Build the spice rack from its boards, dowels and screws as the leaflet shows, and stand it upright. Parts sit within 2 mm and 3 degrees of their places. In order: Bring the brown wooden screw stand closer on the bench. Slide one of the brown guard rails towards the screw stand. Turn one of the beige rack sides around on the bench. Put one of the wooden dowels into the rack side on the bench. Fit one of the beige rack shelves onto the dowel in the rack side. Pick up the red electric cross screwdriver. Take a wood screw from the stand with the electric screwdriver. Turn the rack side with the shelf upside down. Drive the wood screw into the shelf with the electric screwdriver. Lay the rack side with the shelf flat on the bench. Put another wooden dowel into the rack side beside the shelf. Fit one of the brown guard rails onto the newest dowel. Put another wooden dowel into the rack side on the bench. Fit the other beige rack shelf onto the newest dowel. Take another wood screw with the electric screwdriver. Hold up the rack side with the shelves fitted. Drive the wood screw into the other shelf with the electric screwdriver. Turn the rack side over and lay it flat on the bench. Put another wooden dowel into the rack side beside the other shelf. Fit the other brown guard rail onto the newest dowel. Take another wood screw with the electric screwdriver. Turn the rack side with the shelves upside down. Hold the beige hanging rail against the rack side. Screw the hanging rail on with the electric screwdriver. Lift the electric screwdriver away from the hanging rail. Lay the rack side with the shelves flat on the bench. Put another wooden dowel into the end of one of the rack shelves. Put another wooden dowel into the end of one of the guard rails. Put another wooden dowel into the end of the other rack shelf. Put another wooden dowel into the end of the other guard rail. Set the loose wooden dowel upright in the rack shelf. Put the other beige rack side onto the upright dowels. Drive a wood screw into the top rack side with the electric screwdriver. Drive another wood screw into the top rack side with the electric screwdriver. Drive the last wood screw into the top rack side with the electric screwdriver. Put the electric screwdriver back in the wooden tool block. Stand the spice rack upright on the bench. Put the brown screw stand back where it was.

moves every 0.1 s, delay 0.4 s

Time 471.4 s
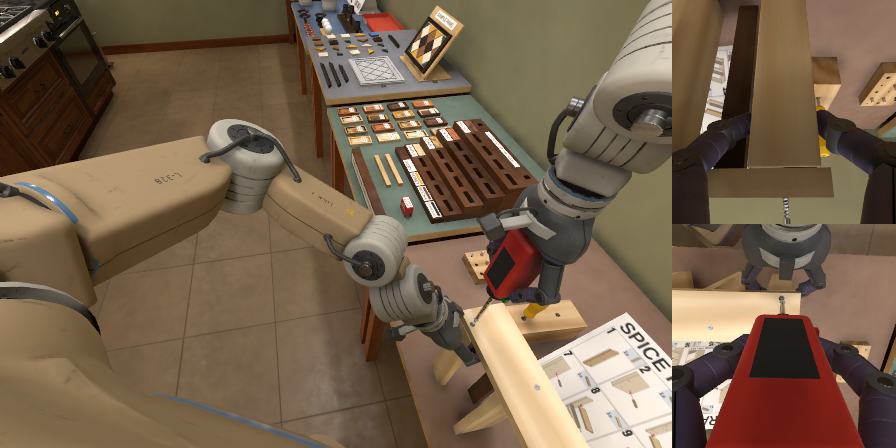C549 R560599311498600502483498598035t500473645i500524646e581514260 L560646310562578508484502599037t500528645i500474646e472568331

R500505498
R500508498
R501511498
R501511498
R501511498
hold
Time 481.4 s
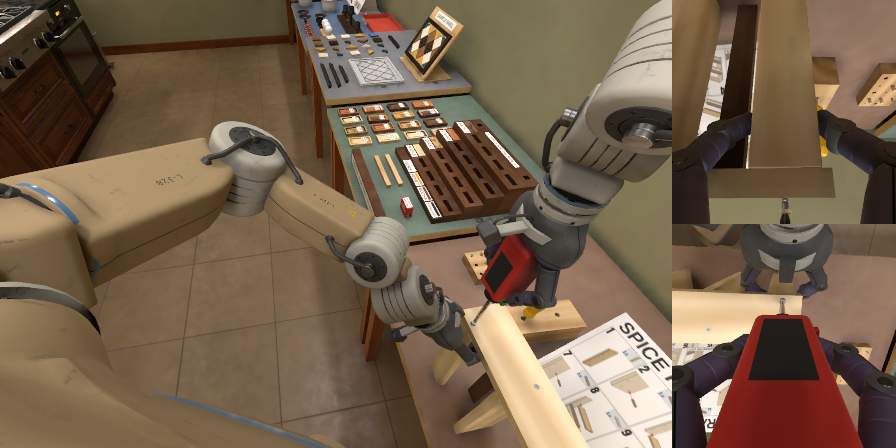C549 R560601311498600502482498598035t500473645i500524646e581515261 L560647311562578509482502598037t500528645i500474646e472568331

hold
hold
hold
R500506498
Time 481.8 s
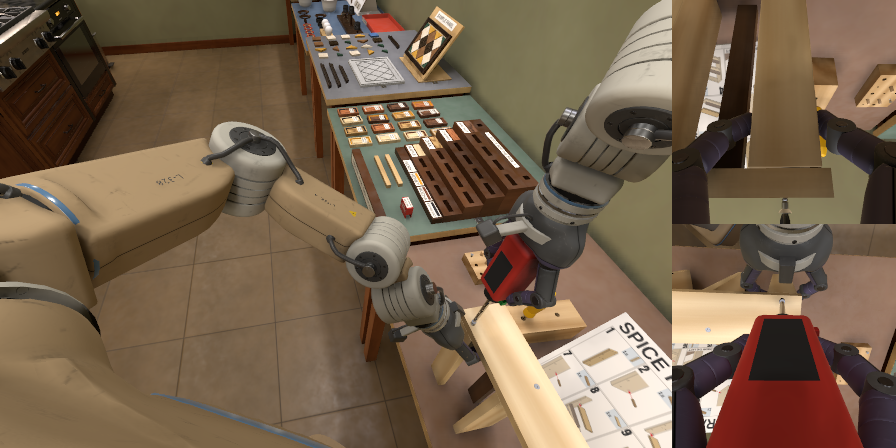C549 R560601311498600502482498598035t500473645i500524646e581515261 L560647311561578510481502598037t500528645i500474646e472568331

R500508498
R500510498
R501513498
hold
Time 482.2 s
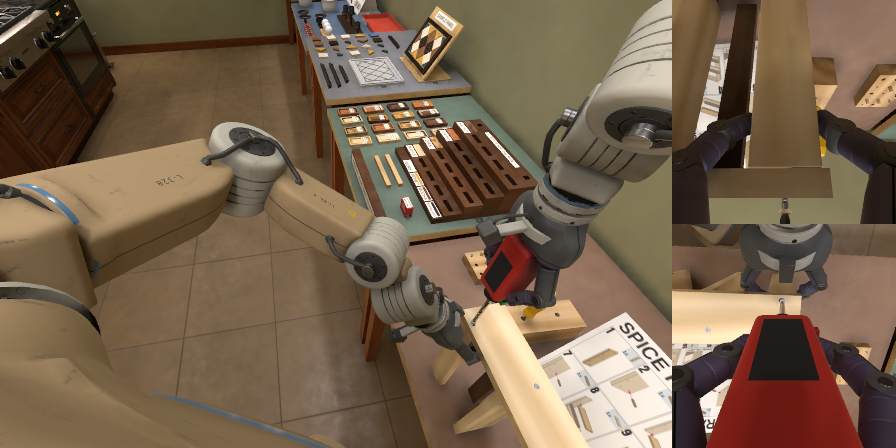C549 R560601312498600502482498598035t500473645i500524645e581515261 L560647311561578510481502598037t500528645i500474646e472568331

hold
hold
R500513498
hold
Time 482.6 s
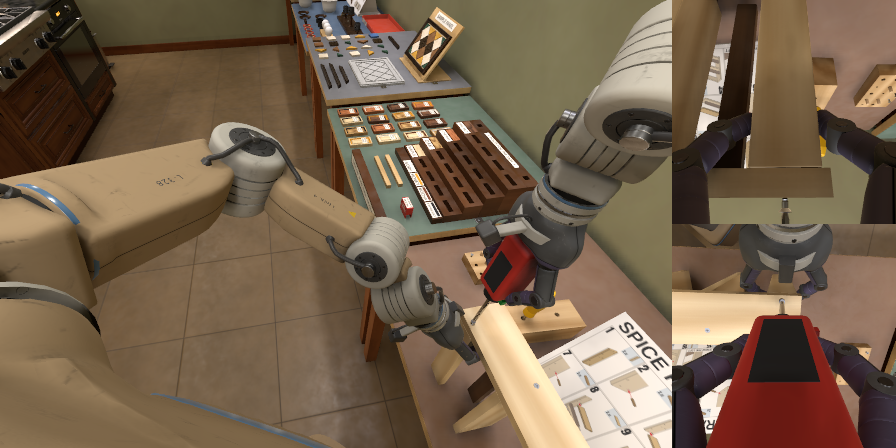C549 R560602312498600502482498598035t500473644i500524645e582516262 L561647312561578510481502598037t500528645i500474646e473569332

R500512498
hold
hold
hold
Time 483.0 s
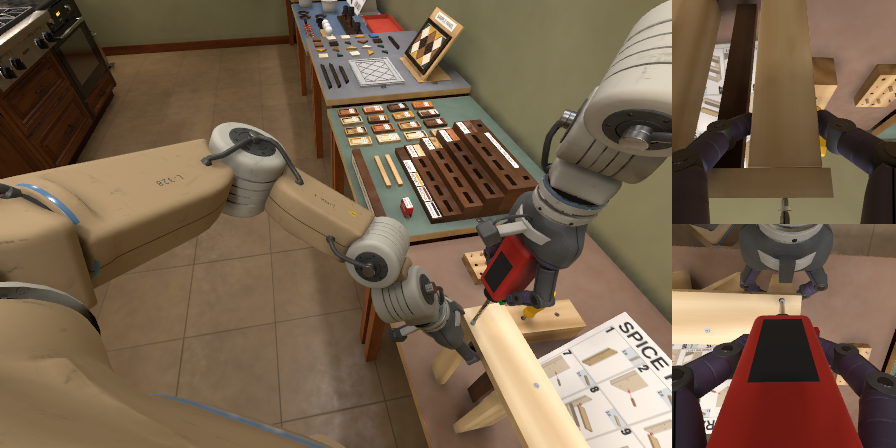C549 R560602312498600502482498598035t500473644i500524645e581516262 L561647312561578510481502598037t500528645i500474646e473569332

hold
hold
hold
hold
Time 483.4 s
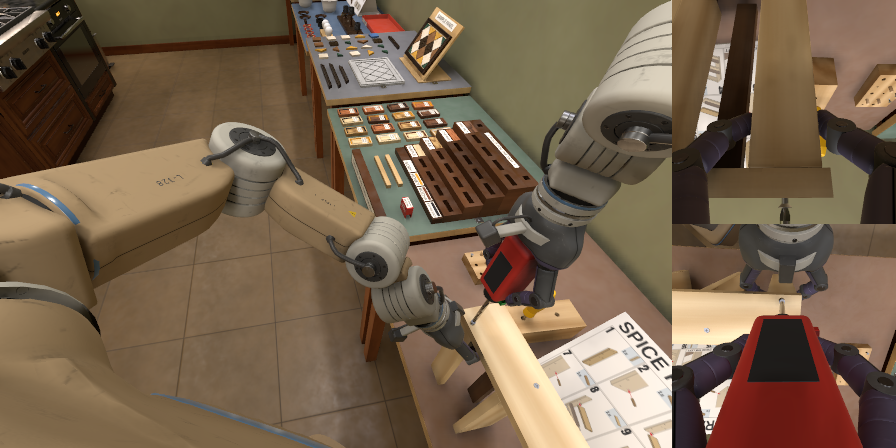C549 R560602312498600502482498598035t500473644i500524645e581516262 L561647312561578510481502598037t500528645i500474646e473568331

hold
hold
hold
hold
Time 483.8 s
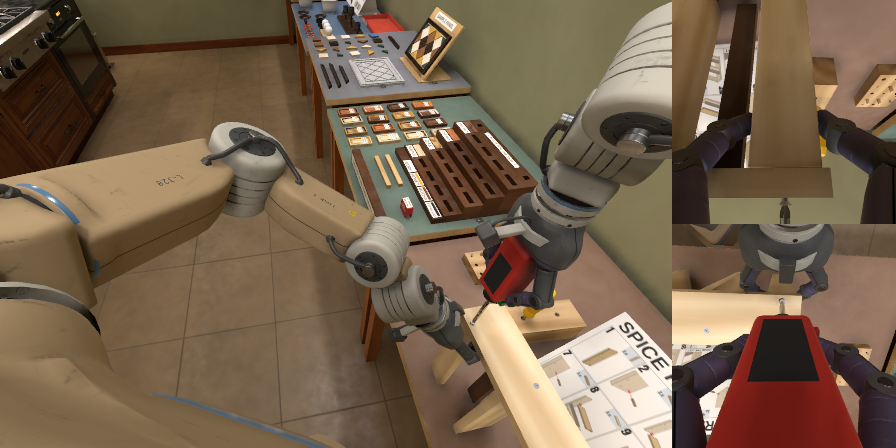C549 R560602312498600502482498598035t500473645i500524645e581516262 L561647312561578510481502598037t500528645i500474646e473568331

hold
hold
hold
hold
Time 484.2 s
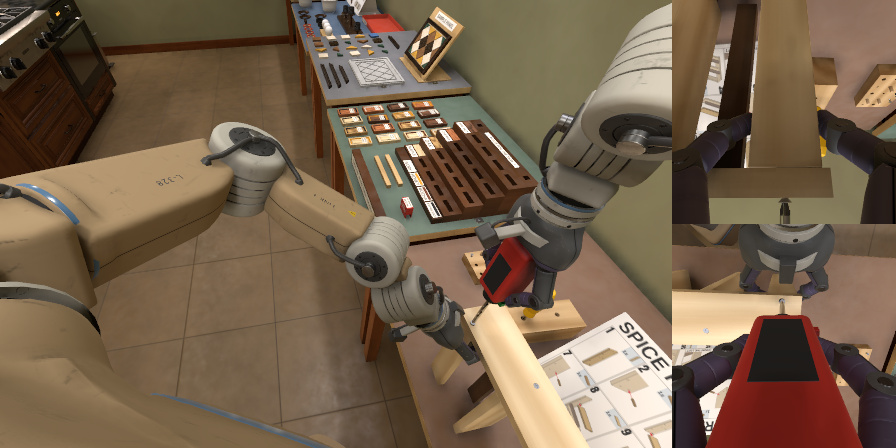C549 R560603312498600502482498598035t500473645i500524645e581516262 L561647312561578510481502598037t500528645i500474646e473568331

hold
hold
hold
hold
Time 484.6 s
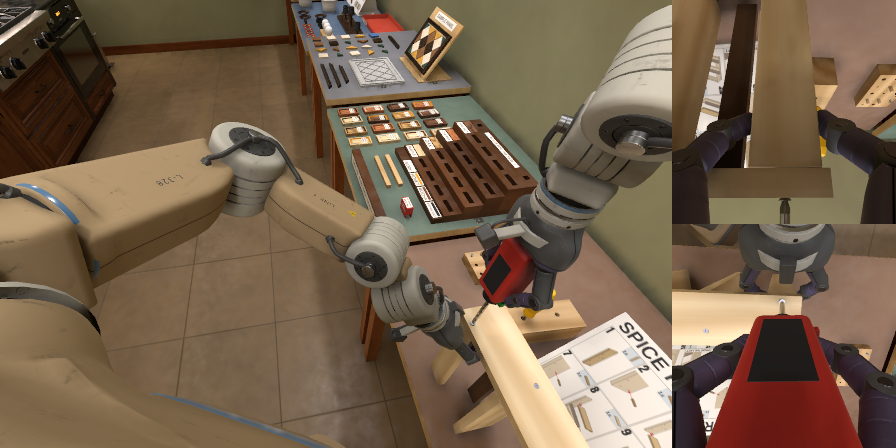C549 R560603312498600502481498598035t500473645i500524645e581516261 L561647311561578510481502598037t500528645i500474646e473568331

hold
hold
hold
hold
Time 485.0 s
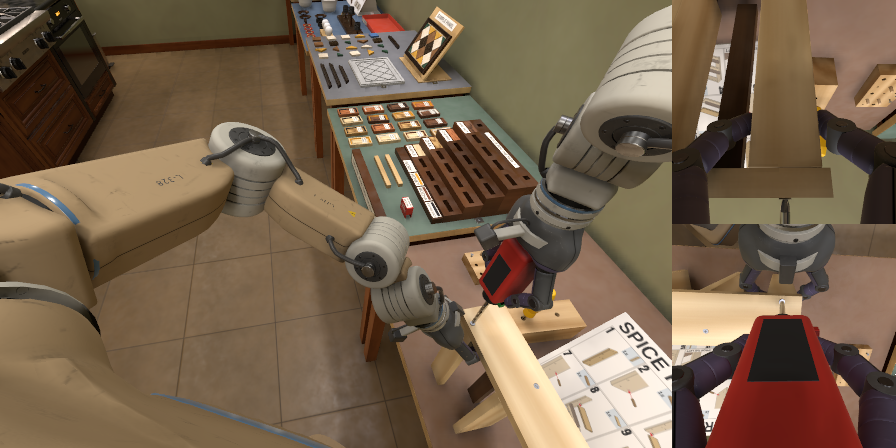C549 R560603312498600502481498598035t500473645i500524645e581516261 L561647311561578510481502598037t500528645i500474646e473568331

hold
hold
hold
hold
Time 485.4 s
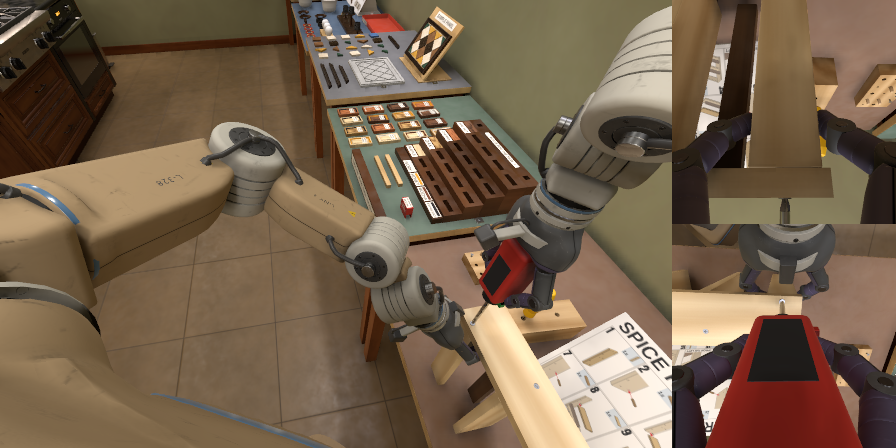C549 R560603312498600502481498598035t500473645i500524645e581516261 L561647311561578510481502598037t500528645i500474646e473568331

hold
hold
hold
hold
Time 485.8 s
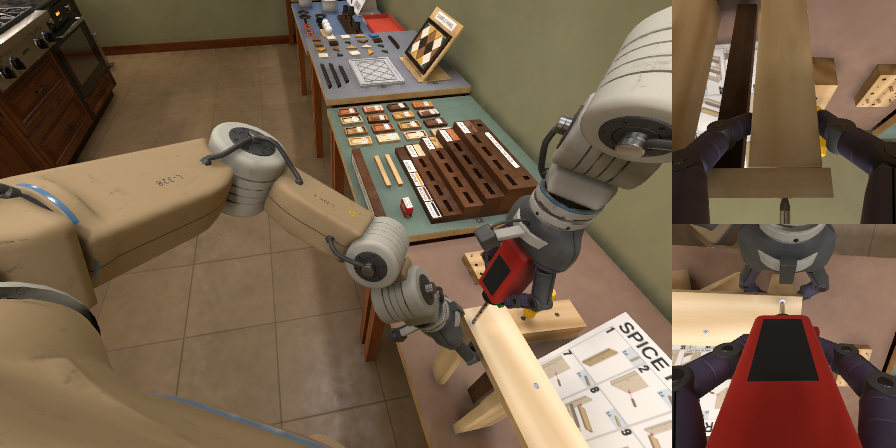C549 R560603312498600502481498598035t500473645i500524645e581516261 L561647311561578510482502598037t500528645i500474646e473568331

hold
hold
R500507498
hold
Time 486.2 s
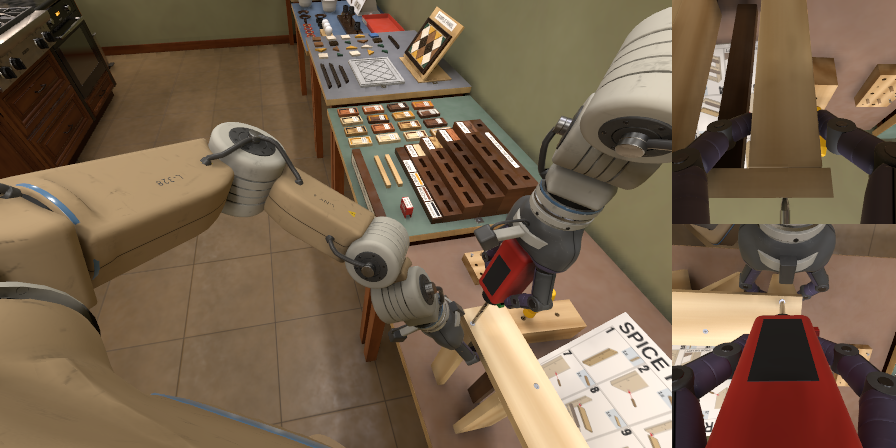C549 R560603312498600502481498598035t500473645i500524645e581516261 L561647311561578510482502598037t500528645i500474646e472568331

R500508498
hold
hold
hold
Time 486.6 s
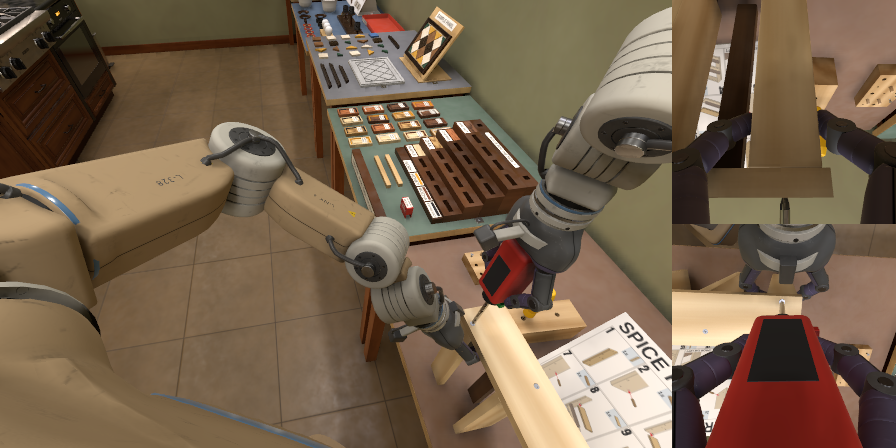C549 R560603312499600502481498598035t500473645i500524645e581517261 L561647311561578510482502598037t500528645i500474646e473568331

hold
hold
hold
R500510498
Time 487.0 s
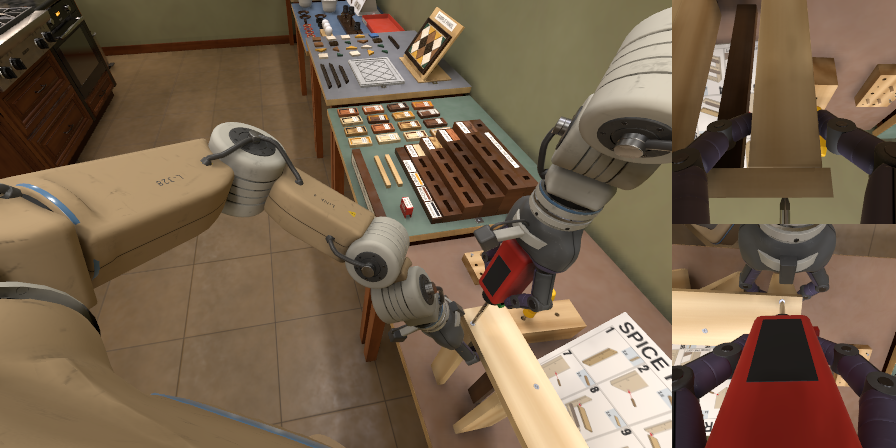C549 R560603312499600502481498598035t500473645i500524645e581517262 L561647311561578510482502598037t500528645i500474646e473568331

R500511498
R500512498
hold
R500513499
hold
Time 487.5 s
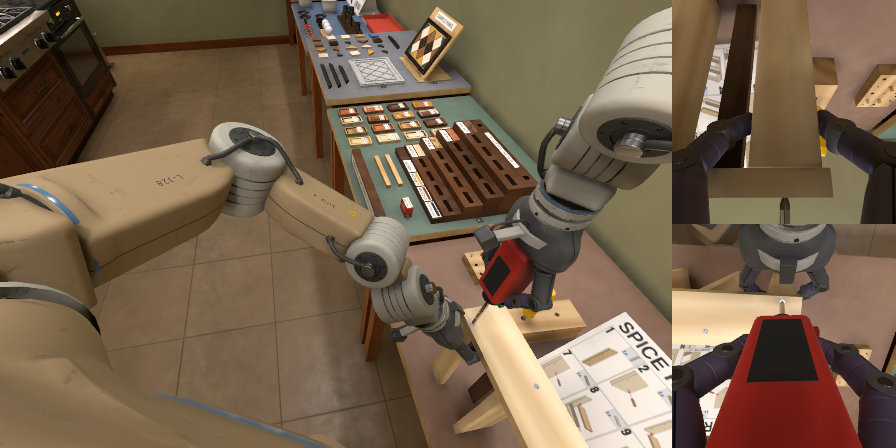C549 R560603312499600502481498598035t500473644i500524645e581517262 L561647312561578510482502598037t500528645i500474646e473568331

hold
R500503498 L498500501t500470488i500545476
R501492497 L498499501t500489497i500517495
R506479491 L498498501t500501500i500499500
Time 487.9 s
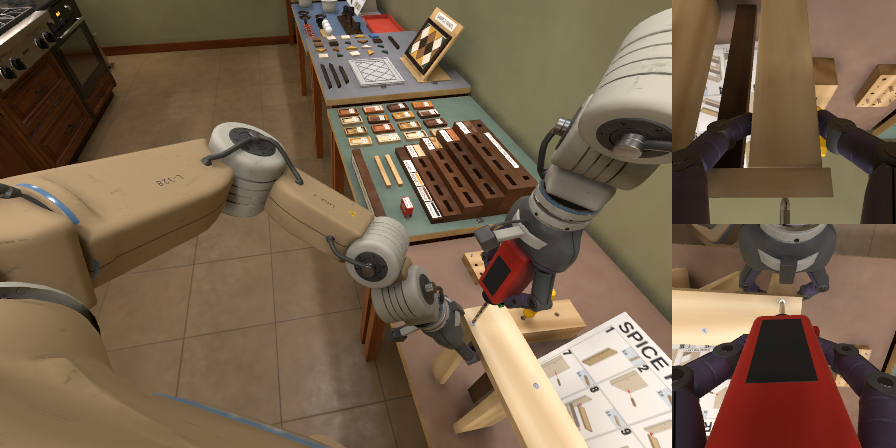C549 R560603312499600502481498598035t500473644i500524645e581517262 L561647312561578510481502598037t500528645i500474646e473569332

R511467483 Lt500503500i500498500
R518468471e525476478 Lt500506500i500497500
R524476464e532480474 Lt500511500i500492500
R526480463e533485473 Lt500507501i500491500
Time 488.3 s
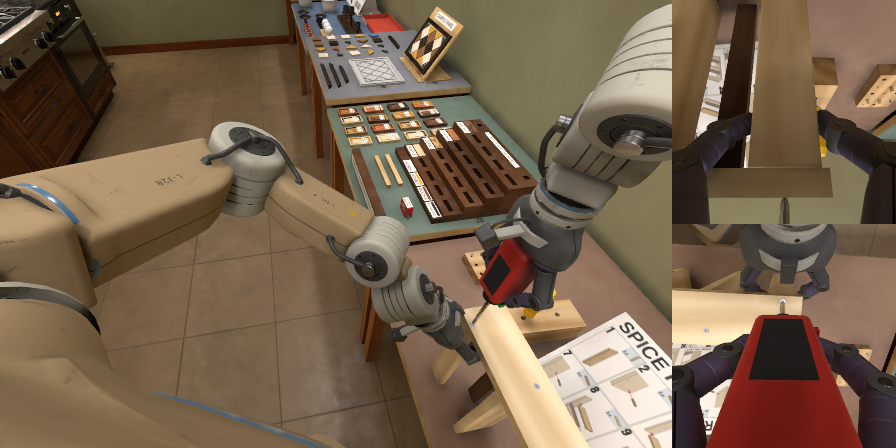C549 R561601311499600502482498598035t500473645i500524646e582514259 L560646311561578509481503598039t500528645i500473646e472568331

R524483467e528488474 Li500493500
R519487474e520492479 Li500497500
R512491482e512495487
R506494490e505498494 Li500501500
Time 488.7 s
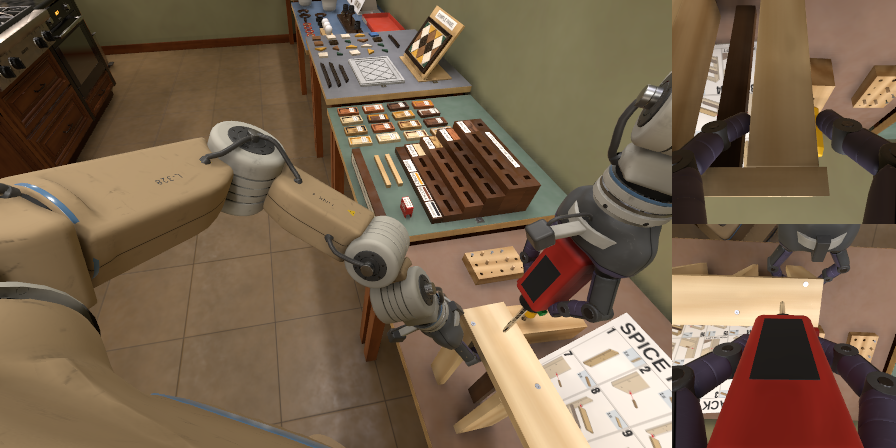C549 R569590299499600503483497598035t500473645i500524646e596505248 L560646311561579510480502598053t500536645i500467646e472568331

R501496496e500499499
hold
hold
hold
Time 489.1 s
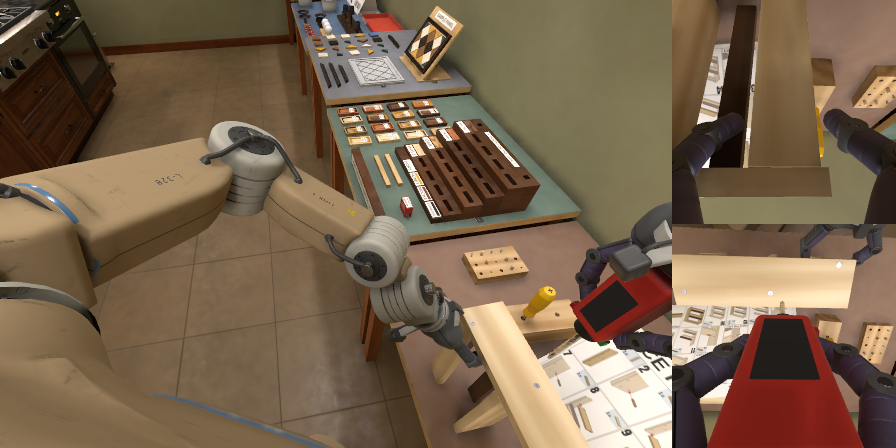C549 R576586290499600502483497598035t500473645i500524646e602503241 L560646311561579510480502598059t500538646i500462646e472568331

hold
R498499499 L499499499
L498500499
hold
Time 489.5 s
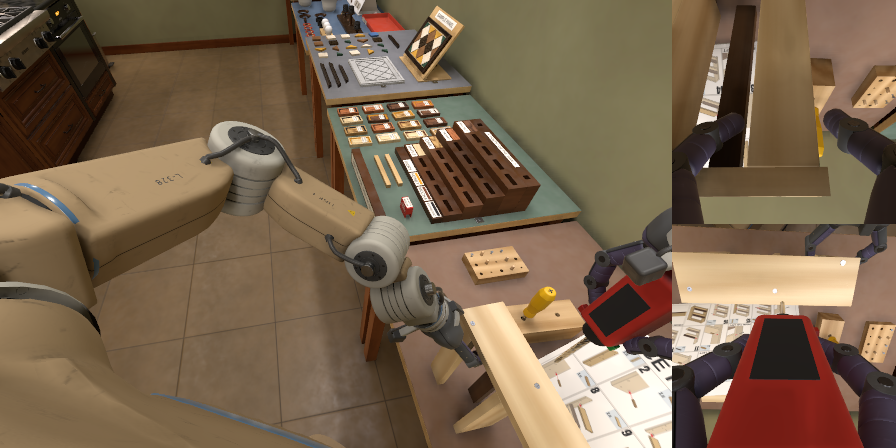C549 R576585289499600502483498598035t500473645i500524646e602502241 L560646311561579510480502598059t500538646i500463646e472568331

L499499499
hold
hold
R503498494500495500500 L491488498t500512500i500488500
R508498488500490500500 L481478498498498500500t500521500i500479500
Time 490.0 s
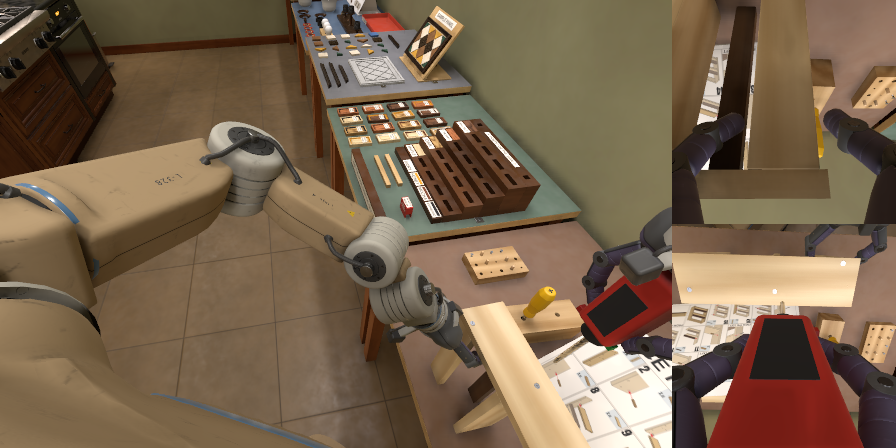C549 R576586290499600502483498598035t500473645i500524646e602502241 L560647311561579510480502598059t500538646i500463646e472568331

R513498482500485500500 L471473503494493501500t500519500i500481500
R517498478500480499500 L462471509490487501500e470481516
R520497475499477499500 L460475516486482501500
R520497473499475499500 L461481520483478502500
R521498473499475500500 L461485522482477502500
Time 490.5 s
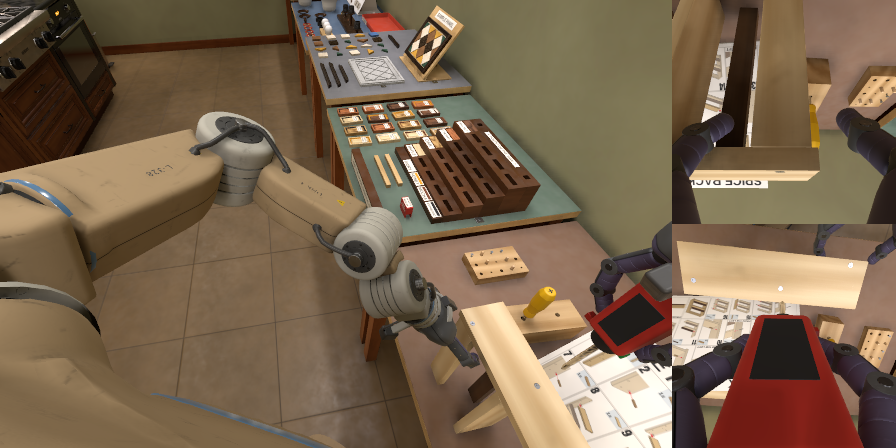C549 R579586285499600502470498595035t500473645i500524646e605502237 L553639312560579510476506597092t500555646i500446647e466565335

R521498473499475500500e514498475 L461485522481477502500
R520498474499476499500e511497477 L461485522481477502500
R517498478499479499500e509499481 L461485522482477502500
R513498483499484499500e507501486 L461485522482477502500
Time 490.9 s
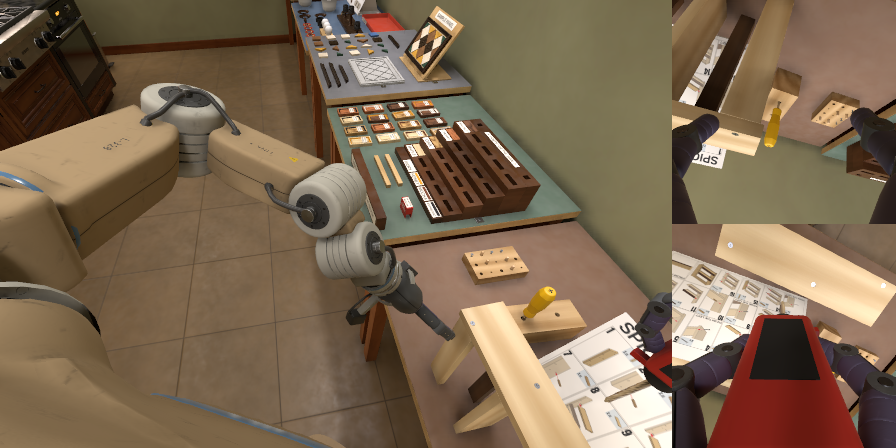C549 R589586275499600501438499579035t500473645i500524646e613501227 L536631320556582509449526582099t500558646i500443647e450558340

R508498488500489499500e504501490 L461485523481477502500
R504498493e501500496 L461484523482477502500
Re499499501 L462485522482477502500
R499498499499500500500 L463486522483477503500
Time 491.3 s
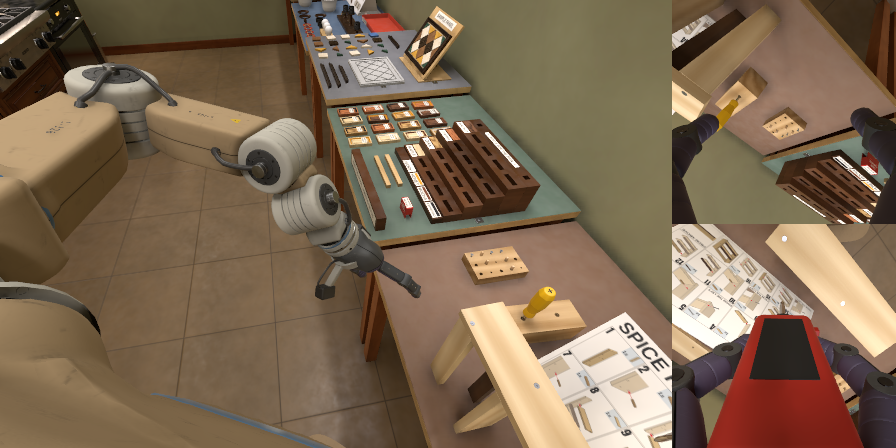C549 R596586266500600500417500556035t500473645i500524646e617501217 L520625330551586504425542551099t500558646i500443647e432553341

L462486522484476504500
L462485521486476505500
L462484521486476506500
L464485521486476506500
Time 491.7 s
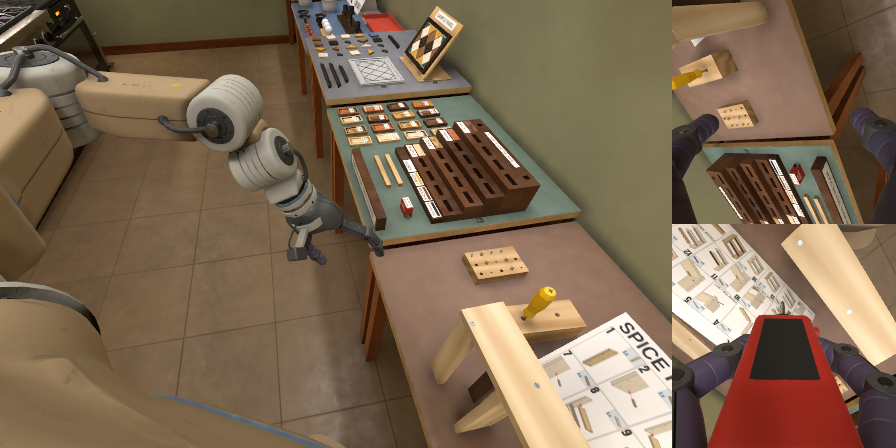C549 R598586264500600500415500552035t500473645i500524646e618501216 L503619340548588498413548509099t500559646i500443647e416548337

L463485522486475506500
L463485522487476506500
L462485521487476506500e494489497
L462485521486475506500e498483498
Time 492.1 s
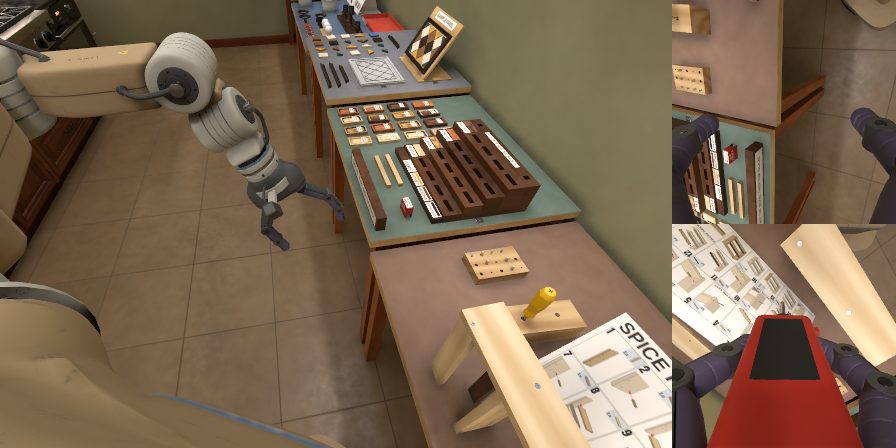C549 R598586264500600500415500552035t500473645i500524646e618501216 L487613349542591495414538467099t500559646i500443647e407544333

L463485521486475506500e501481500
L464486521487476506500e505483502
L467487519488478506500e509484504
R500498498 L474489514491483505500e512486505
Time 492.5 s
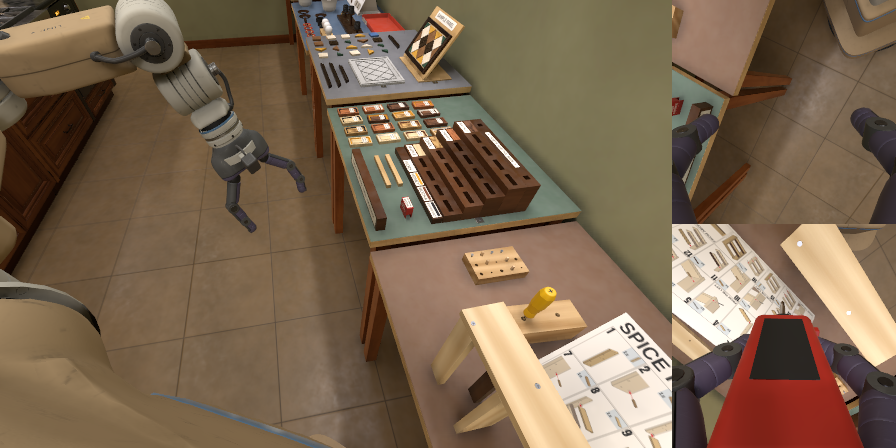C549 R598586264500600500415500552035t500473645i500524646e618501216 L471607359537592491430522432099t500559646i500443647e404539331

L483492509494489503500e512488505
L491495504497494502500e509493504
Le504498502
L500498498
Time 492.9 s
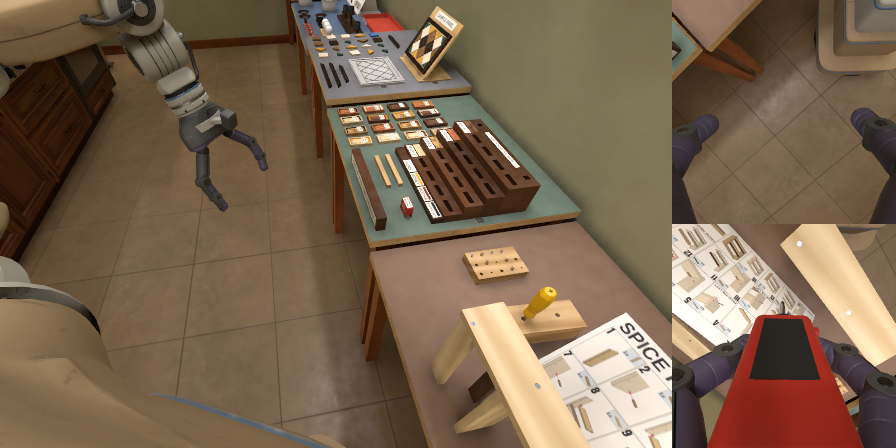C549 R598586264500600500415500552035t500473645i500524646e618501216 L457602367535593485454503411099t500559646i500443647e406533331

hold
hold
hold
R501498498 L502499498
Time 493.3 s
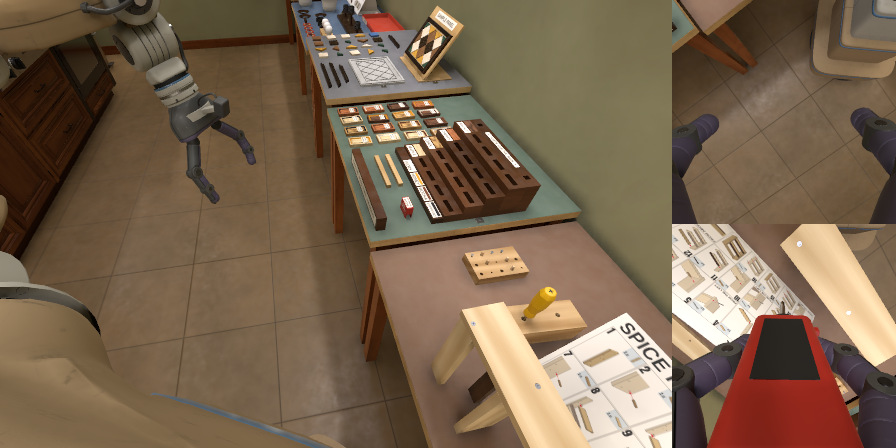C549 R598586264500600500415500552035t500473645i500524646e618501216 L455601369534593485459500409099t500559646i500443647e407531331

R502498498 L502499497
hold
hold
hold
R500500498e503507503 L500500498
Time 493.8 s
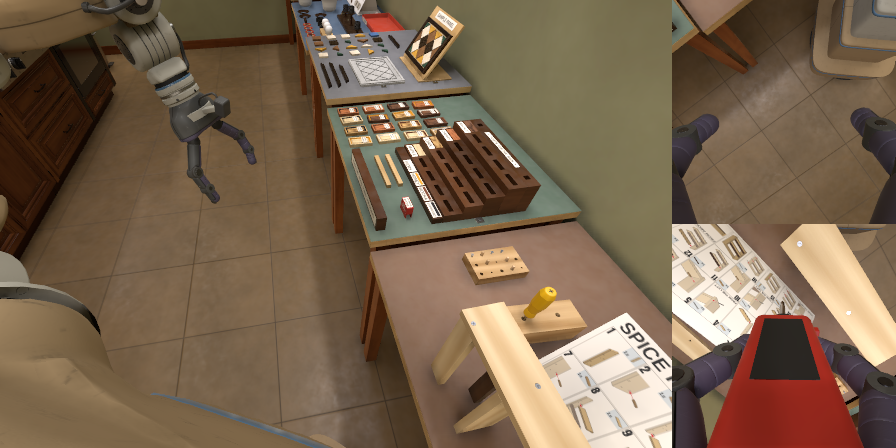C549 R598586264500600500415500552035t500473645i500524646e618501215 L455601369534593485459500409099t500559646i500443647e407531332

R500506498e508521505 L500506498e504508502
R500514498e510534506 L501515498e504516502
R501521499e510541507 L501521498e503522502
R500525499e508540507 L501525498e502525502
R500524498e504531504 L500524498e502523502
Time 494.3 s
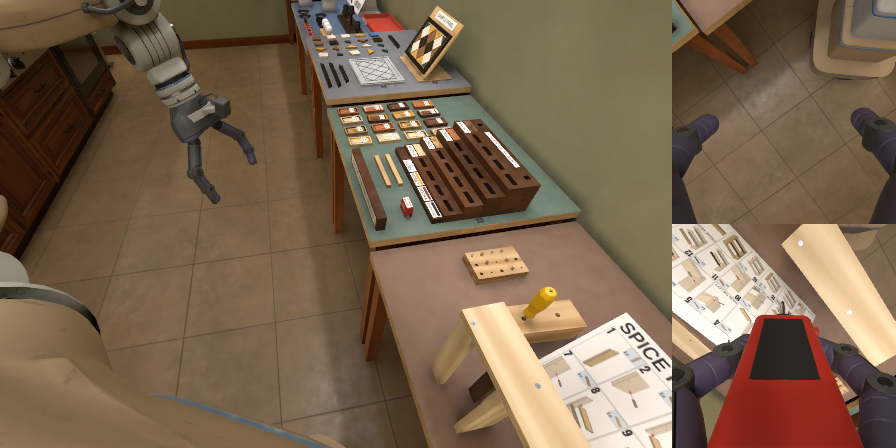C549 R598586264500600500415500552035t500473645i500524646e620504216 L455602369534593485459500409099t500559646i500443647e407532332

R500521498e501524502 L500521498e503522502
R499519498e500521501 L500519498e503521502
R499519498e500521501 L500520498e503521502
R500518498e499521501 L500518498e503521502
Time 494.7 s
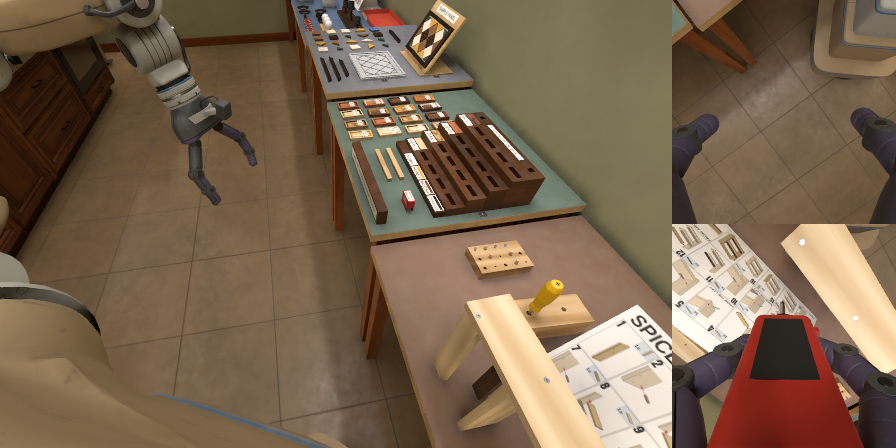C549 R598587264500600500415500552035t500473645i500524646e623511218 L455603369534593485459500409099t500559646i500443647e407533332

R500512498e498516500 L500511498e504517502
Re499509500 L500505498
hold
L501498498
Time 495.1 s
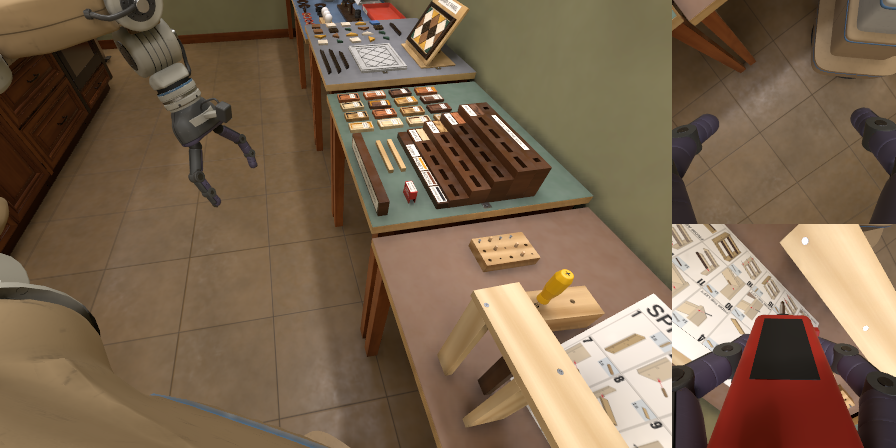C549 R598587264500600500415500552035t500473645i500524646e623511218 L455603369534593485459500409099t500559646i500443647e407533332

hold
hold
hold
B499500495
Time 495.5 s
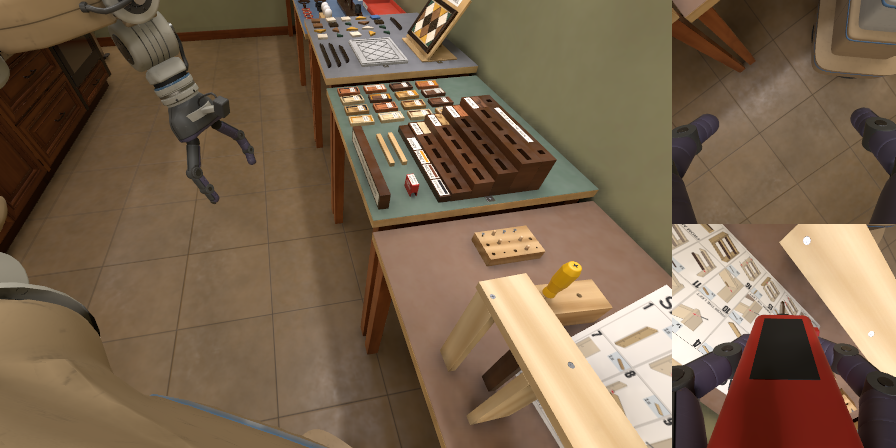C549 R598585264500600500415500552035t500473645i500524646e623509218 L455601369534593485459500409099t500559646i500443647e407532331

B496499486
B493499476
R501498497501500500500 B491498466
B489498456
B487498448
